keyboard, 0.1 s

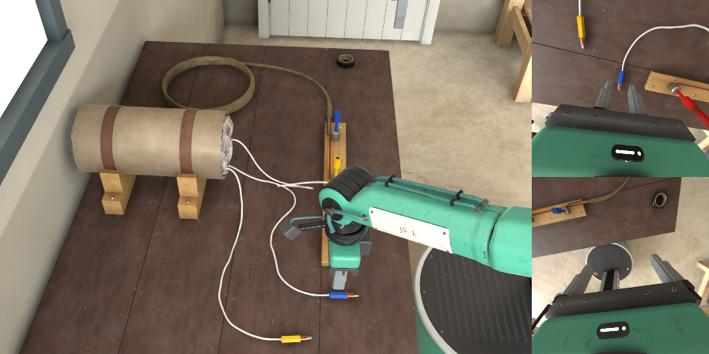R 288 706 1214, 1 100 0, 9 0 100, 110. L 120 889 625, 0 100 0, 4 0 100, 30. Base. Camera 968, -1 72 70, 100 1 0

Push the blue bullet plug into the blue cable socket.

L> d1 f11 w1
